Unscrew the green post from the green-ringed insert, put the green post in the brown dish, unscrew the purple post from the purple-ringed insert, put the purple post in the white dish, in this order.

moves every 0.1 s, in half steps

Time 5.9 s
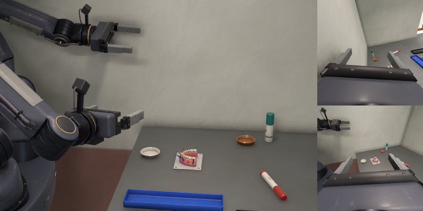C521 R475604513543514589590494457110e393545480 L481589626598507483482528406110e354550624

hold
R500504500 L498504500
R500514500e500516500 L498514500e500516500
R498530500e498532502 L500530500e500534500
R498544500e500544500 L500544502e502544500
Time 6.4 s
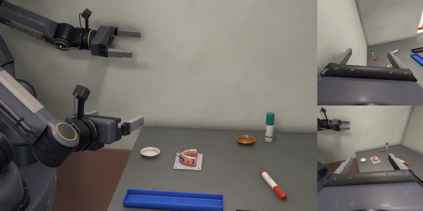C521 R475608513543514589590494457110e394548480 L481593626598507483482528406110e354553624

R500552500e507546497 L500552500e508540501
R500554500e507546495 L500554500e506542501
R500546500e502544498 L500548500e502544500
R498542502e500544500 L498544502e500544500
R498540500e498542502 L498540502e498542500
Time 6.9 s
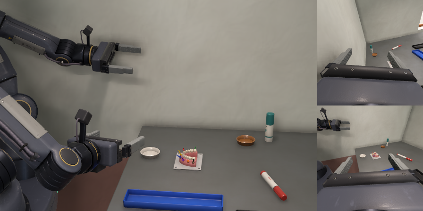C521 R475621513543514589590494457110e395560480 L481607626598507483482528406110e356564625

R498542500e500542500 L498540500e498542500
R500540500e498542502 L498538500e498542500
R500540502e498542500 L498540500e498544500
R500536502e495542503 L500538500e498544500
R498528500e491540506 L500530500e492546499
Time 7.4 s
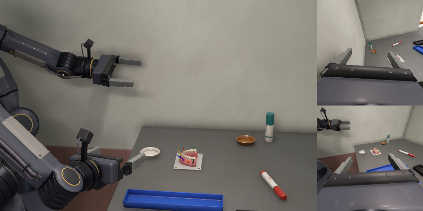C521 R475632513543514589590494457110e394571480 L481617625598507483482528406110e355575625

R498512498e493524505 Le492528499
hold
hold
R500502502
hold
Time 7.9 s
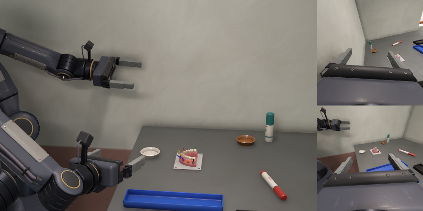C521 R475633513543514589590494457110e393574481 L481617626598507483482528406110e354579624

L498502500502500500460
L489502494522506500460
L478504488547514501460
L469506480571524501500
L466510475587532500460
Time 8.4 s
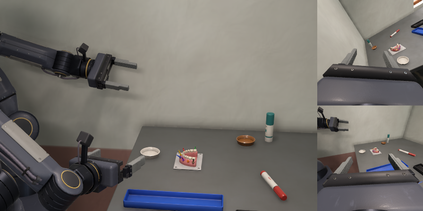C521 R475633513543514589590494457110e393574480 L477619622596516476471560425073e350581623

L471512472596538496460
L477516471597542494460
L488518469595548492460
L496518469591552491460
L504522468588558486460
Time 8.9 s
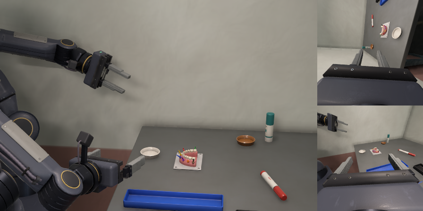C521 R475633513543514589590494457110e393574480 L473622615585535462462593502042e349581622

L512522468583560483468
L520524467579564480500
L529526467577568480500
L537530466574572477500
L545530466568576474500
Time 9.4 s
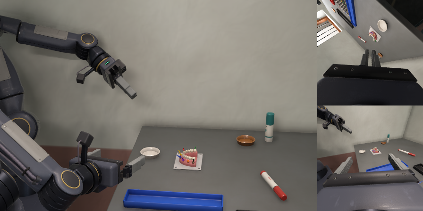C521 R475633513543514589590494457110e393574481 L480630606564557448509562578009e365577632

L553532465562580473500
L561536467556582472500
L571538467550586471500
L575540468544586470500
L579542468538588471500e647524508
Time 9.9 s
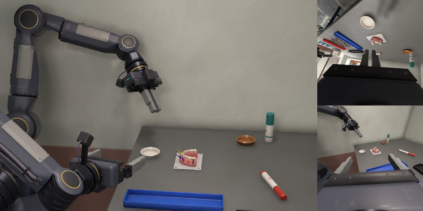C521 R475633513543514589590494457110e393574481 L498640597536571439577514562009e398575637

L583544471532588471500
L582546475524584472500
L582548475519584473500
L575550480513582476500
L568552484508580479500
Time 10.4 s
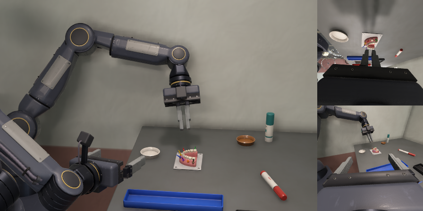C521 R475633513543514589590494457110e393574481 L518651592507578437599489497009e437591637

L551548491503566484500
L534540494500552490500
L516526499499534494500
L506516501499520496500
L500508502500508498500
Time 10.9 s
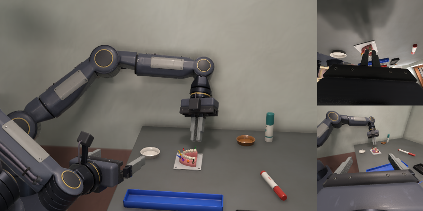C521 R475633513543514589590494457110e393574481 L526661591487579439588481456009e455608632

L498506500500502500500
L498502500
hold
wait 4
L496498501
hold
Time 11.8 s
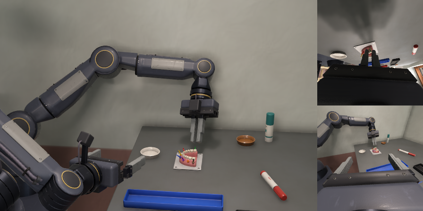C521 R475633513543514589590494457110e393574481 L526661591486579440588481456009e456609632

hold
hold
L497506493499504496500
L495512485497508493500
L493514484498510491500
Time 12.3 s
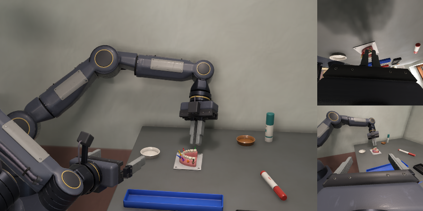C521 R475633513543514589590494457110e393574481 L525663589487578439586478453009e455608632

L494514489498510491500
L497508493499506494500
L497506495498504498500
hold
hold
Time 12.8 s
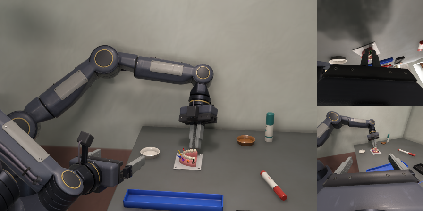C521 R475633513543514589590494457110e393574481 L525665587487578439583475450009e455608633

hold
L498498500500500500491
hold
hold
hold
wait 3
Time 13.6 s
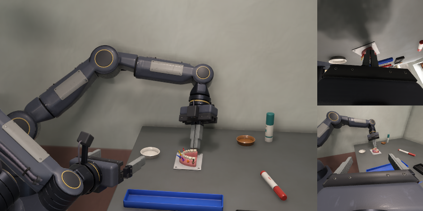C521 R475633513543514589590494457110e393574481 L525665587487578439583475450002e455609633

hold
L498498502506472520500
L498498502510444543500
L498498502513424560500
L498498502516416566500
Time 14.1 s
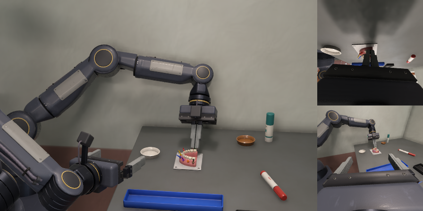C521 R475633513543514589590494457110e393574481 L525665587487578439598500480002e455607631

L498498502517412570500
L498498502517410572500
L496498501515410570500
L496498501517408572500
L496498501517408572500
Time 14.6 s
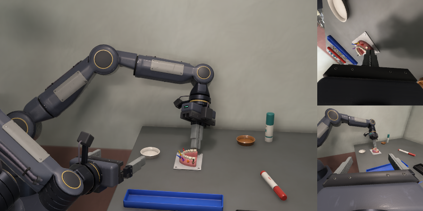C521 R475633513543514589590494457110e393574481 L525665587487578439564553555002e455605626

L496498501517410572500
L496498501515412570500
L494498501515412570500
L494498501515410572500
L494498501515410572500e503498474
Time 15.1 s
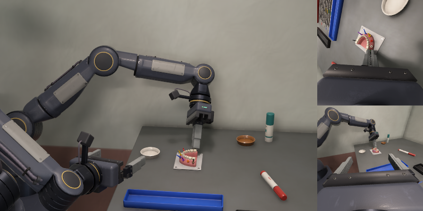C521 R475633513543514589590494457110e393574481 L525665587487578439477557579002e455604622

L496496499515410572500
L496496499515412570500
L496496499515410570500
L496496499515408570500
L496496499515410570500
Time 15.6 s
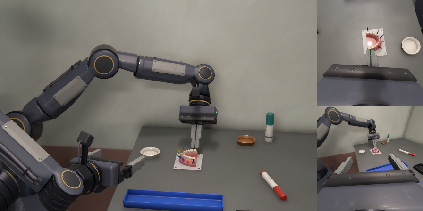C521 R475633513543514589590494457110e393574481 L525665588487578439403502522002e456603617

L496496499515410570500
L496496499515408572500
L496496499515410572500
L498498500515410572500
L498498500515410570500
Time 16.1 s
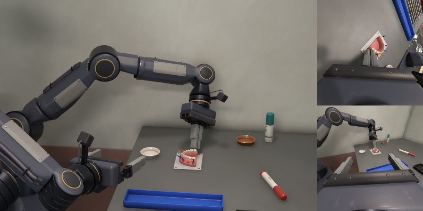C521 R475633513543514589590494457110e393574481 L525665588486578439434447447002e456604612

L498498500514416564500
L498498500512428553510
L498498500506458532507
L498498500502484513500
hold
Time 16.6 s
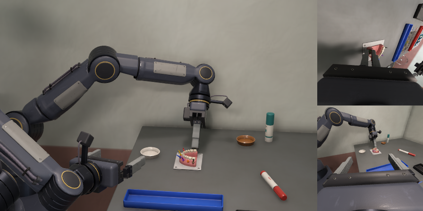C521 R475633513543514589590494457110e393574481 L525665587487578439490438423008e457604610

hold
hold
L498498502493538470500
L498498502487576440500e500500508
L498498502484594426500
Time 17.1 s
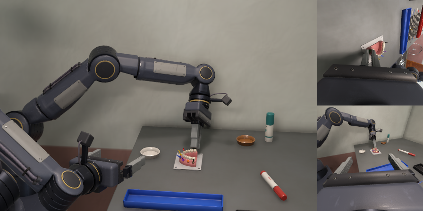C521 R475633513543514589590494457110e393574481 L525665587487578439448442437008e457604611

L498500502484598424500
L498498502484596426500
L498498502482598423500
L498498502482600423500
L498500502482600423500
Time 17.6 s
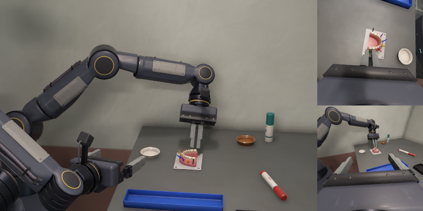C521 R475633513543514589590494457110e393574481 L525665588486578439401495515008e456603616

L498498500482598423500
L498498500482596423500
L498498500484596424500
L498498502484598424500
L498498502484598424500e502506513
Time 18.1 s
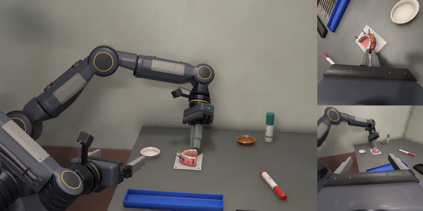C521 R475633513543514589590494457110e393574481 L525665588487578439464553576008e455604621

L498498502484596426500
L498498500482598423500
L498498502484598424500
L500500502484598424500
L498498500484598424500
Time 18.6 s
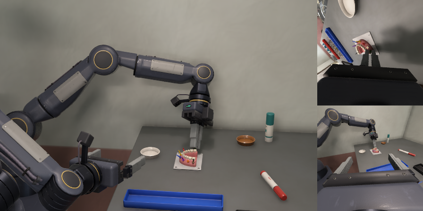C521 R475633513543514589590494457110e393574481 L525665588487578439567552553008e455605626

L498500500482598423500
L498498500484598426500
L498500502484596426500
L498498502483594428500
L498498502484584434500
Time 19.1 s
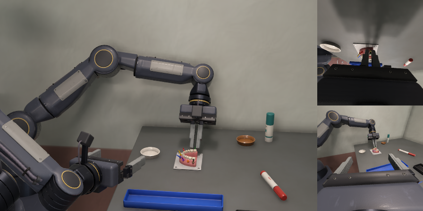C521 R475633513543514589590494457110e393574481 L525665588486578439596494471008e455608631

L498498500488566447492
L498500500494538468500
L498498500497518485500
hold
hold
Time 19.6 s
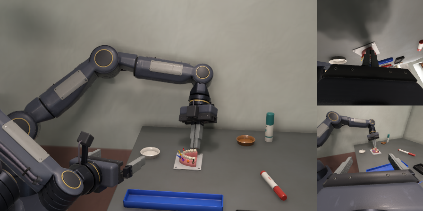C521 R475633513543514589590494457110e393574481 L525665587487578439582474450002e455609633

hold
hold
hold
L498498502506472522500
L498498502510444545500
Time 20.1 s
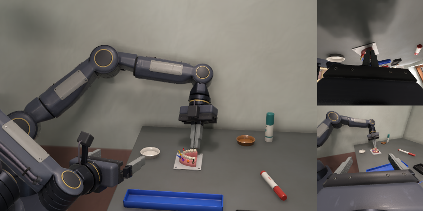C521 R475633513543514589590494457110e393574481 L525665587487578439587479455002e455608633

L498500502513424560500
L498500502516416566500e503490476
L496500501517412570500
L496498501517410572500
L496498501515412570500
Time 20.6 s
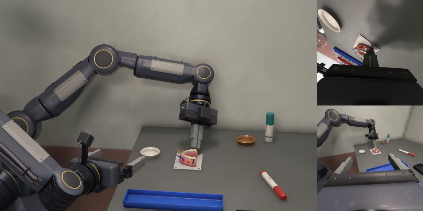C521 R475633513543514589590494457110e393574480 L525665587487578439584541535002e455606628

L496498501515410572500
L496498501515410572500
L496498501517410570500
L496498501517408572500
L496498501515410572500
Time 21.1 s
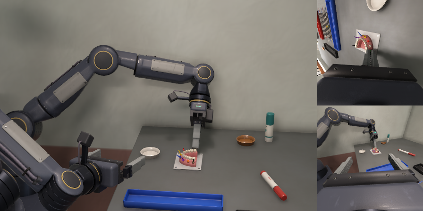C521 R475633513543514589590494457110e393574481 L525665588487578439498561579002e455604624

L496498501515410572500
L496498501517410572500
L496498501515410570500
L496498501515410570500e503500474
L496498499515410572500
